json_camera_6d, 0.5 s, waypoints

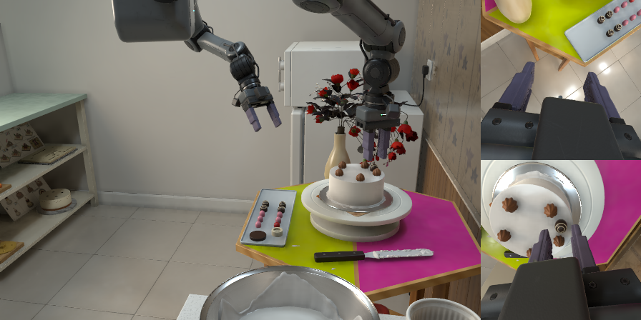R 339 -15 1125, 3 94 34, 97 -12 23, 29. L 86 -113 1421, 38 90 -22, -82 21 -52, 70. Base. Camera 553, -3 -94 -33
{"right": {"position": [0.339, -0.015, 1.125], "rotation": [-0.253, -0.318, 0.914, 0.967, -0.115, 0.228], "gripper": 0.029}, "left": {"position": [0.086, -0.113, 1.421], "rotation": [0.424, -0.381, -0.821, -0.824, 0.213, -0.525], "gripper": 0.070}, "base": [0.000, 0.000, 0.000]}

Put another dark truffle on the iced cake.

{"right": {"position": [0.261, -0.039, 1.140], "rotation": [-0.135, -0.333, 0.933, 0.990, -0.075, 0.116], "gripper": 0.029}, "left": {"position": [0.086, -0.113, 1.421], "rotation": [0.425, -0.381, -0.821, -0.824, 0.213, -0.525], "gripper": 0.070}, "base": [0.000, 0.000, 0.000]}
